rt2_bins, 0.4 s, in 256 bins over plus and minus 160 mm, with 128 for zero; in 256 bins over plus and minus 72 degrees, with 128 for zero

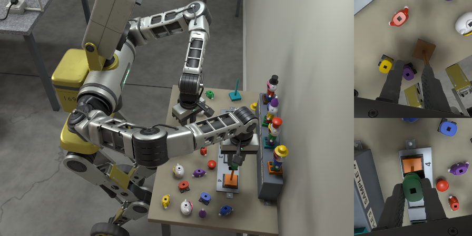R 515 -189 160, 0 -1 -100, -99 -16 0, 24. L 340 -48 140, 1 0 -100, -68 -73 -1, 26. Base. Camera 432 -844 1110, -11 64 -76, 99 17 0

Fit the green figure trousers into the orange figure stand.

0 130 138 127 129 128 119 212 111 119 125 128 128 117 195 128 128 128
